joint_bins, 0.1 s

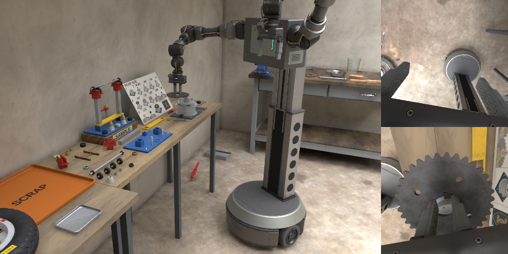R joints 83 56 -105 99 -70 -7 92, 475 -417 189, 2 1 -100, 65 -76 0, 22. L joints -27 140 39 112 -72 39 146, 446 371 543, 0 0 -100, 0 -100 0, 110. Torso joints 905. Base. Camera 1580 1522 785, -49 -80 -35, -85 53 0

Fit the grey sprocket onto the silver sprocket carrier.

128 128 128 128 128 128 128 74 128 128 128 128 128 128 129 255 128 120 128 126
